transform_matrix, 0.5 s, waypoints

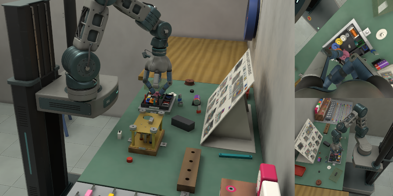R 360 85 76, -1 -1 -100, 99 12 -2, 15, tips 0 -16 157, -23 0 98, 0 17 158, -21 0 124. Base. Camera 650 -1205 617, -23 89 -40, 97 26 2
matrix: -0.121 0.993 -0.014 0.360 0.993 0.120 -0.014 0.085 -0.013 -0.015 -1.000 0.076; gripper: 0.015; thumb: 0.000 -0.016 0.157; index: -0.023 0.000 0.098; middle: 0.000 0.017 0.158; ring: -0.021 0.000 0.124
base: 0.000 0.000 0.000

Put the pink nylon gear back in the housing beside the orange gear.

matrix: -0.101 0.995 -0.014 0.360 0.995 0.101 -0.012 0.087 -0.010 -0.015 -1.000 0.066; gripper: 0.000; thumb: 0.000 -0.011 0.155; middle: 0.000 0.008 0.154
